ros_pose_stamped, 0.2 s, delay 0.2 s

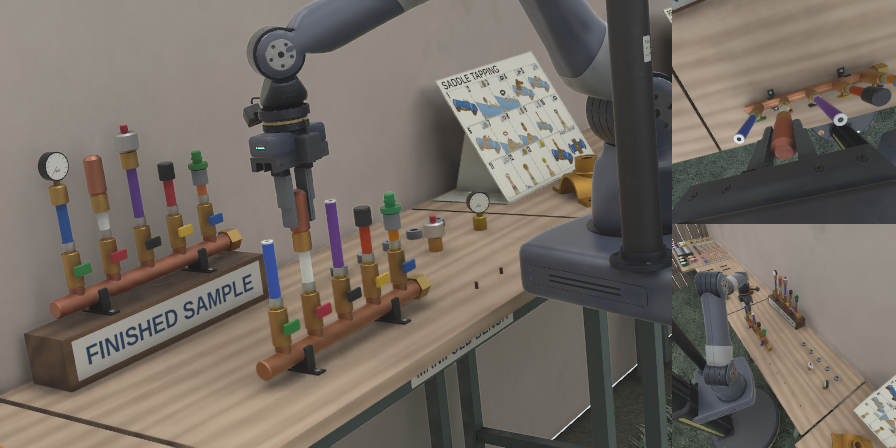R 265 473 215, -1 0 -100, 25 -97 0, 27. Base. Camera -971 1297 562, 79 -57 -24, -60 -79 -13
pose: {position: {x: 0.2653, y: 0.4726, z: 0.2155}, orientation: {x: -0.992, y: -0.128, z: 0.003, w: 0.001}}
gripper: {position: 0.0270}
base: {forward: 0.0000, left: 0.0000, turn_left: 0.000}

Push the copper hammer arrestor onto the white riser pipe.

pose: {position: {x: 0.2652, y: 0.4722, z: 0.2001}, orientation: {x: -0.992, y: -0.128, z: 0.003, w: 0.001}}
gripper: {position: 0.0007}
base: {forward: -0.0001, left: -0.0001, turn_left: 0.000}
